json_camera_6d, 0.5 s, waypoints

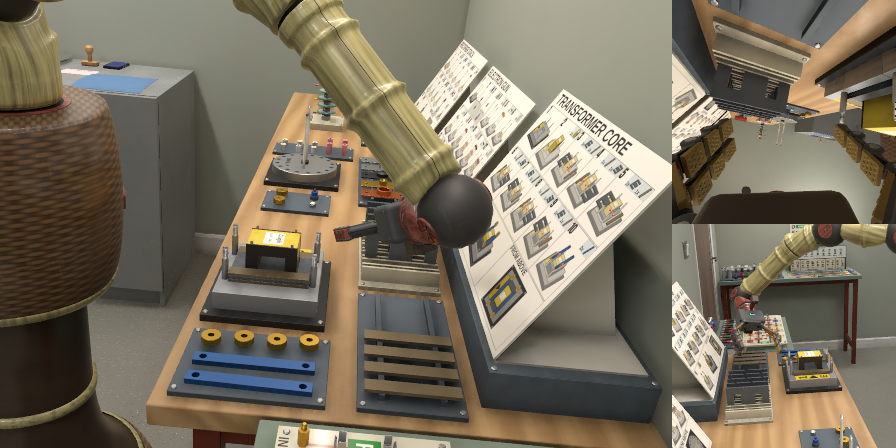R 70 -1 954, -22 5 97, -95 24 -22, 124. Base. Camera 498, 9 -91 -41
{"arm": {"position": [0.070, -0.001, 0.954], "rotation": [0.242, 0.970, 0.008, -0.945, 0.238, -0.225], "gripper": 0.124}, "base": [0.000, 0.000, 0.000]}

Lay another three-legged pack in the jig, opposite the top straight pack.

{"arm": {"position": [0.112, 0.027, 1.003], "rotation": [-0.092, 0.967, 0.238, -0.996, -0.093, -0.007], "gripper": 0.131}, "base": [0.000, 0.000, 0.001]}
